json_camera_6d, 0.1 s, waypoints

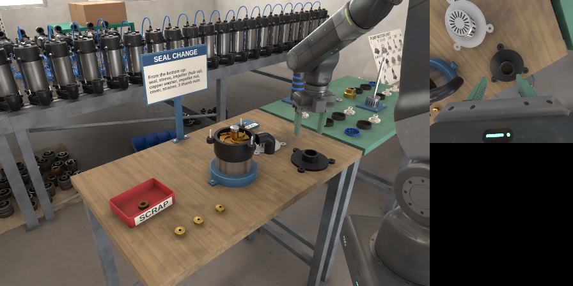R 288 -39 933, 1 87 49, 98 -10 16, 66. Camera 534, -1 -87 -49
{"arm": {"position": [0.288, -0.039, 0.933], "rotation": [-0.187, -0.478, 0.858, 0.982, -0.096, 0.161], "gripper": 0.066}}

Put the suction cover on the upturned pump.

{"arm": {"position": [0.307, 0.000, 0.962], "rotation": [-0.410, -0.442, 0.798, 0.912, -0.204, 0.355], "gripper": 0.066}}
